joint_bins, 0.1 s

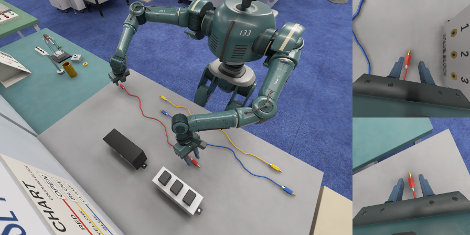R joints 100 63 -123 87 -106 80 -53, 451 -505 42, -8 -42 -90, -99 17 0, 40. L joints 75 11 -83 60 -125 101 -55, 583 149 48, 9 41 -91, 98 -20 1, 40. Torso joints 410. Base. Camera 805 258 735, -42 -37 -83, -63 78 -3

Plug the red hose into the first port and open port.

125 125 128 125 128 125 129 92 126 128 127 129 127 126 130 92 128 128 128 128
